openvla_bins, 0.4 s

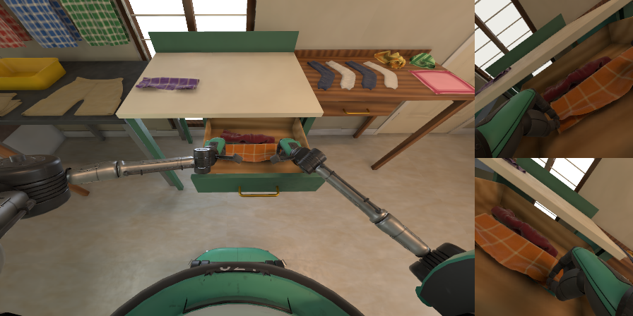R 178 -12 683, -11 38 92, -5 -92 38, 0, tips 16 39 123, 17 53 123, 6 45 63, -10 43 56, -22 42 51. L -59 -14 681, 12 38 92, -6 92 -38, 0, tips 13 -41 125, 16 -53 126, 6 -45 63, -10 -43 56, -22 -42 51. Base. Head 0 48. Camera 1294, 0 -58 -82

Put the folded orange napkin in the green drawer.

127 131 128 128 128 128 0 128 127 129 128 129 129 128 128 128 128 128 128 128 128 128 128 130 128 128 128 128 0 126 146 134 125 110 134 128 129 135 128 129 132 128 130 132 128 128 128 128 128
